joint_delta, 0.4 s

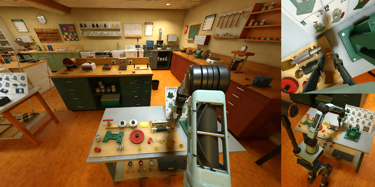R joints 2 37 -9 95 8 49 -11, 553 -80 81, 1 1 -100, -8 -100 -1, 28. Torso joints 341. Base. Camera 9 143 679, 84 8 -54, 9 -100 0

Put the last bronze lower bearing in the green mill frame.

R502505501508501487498504 B500500500
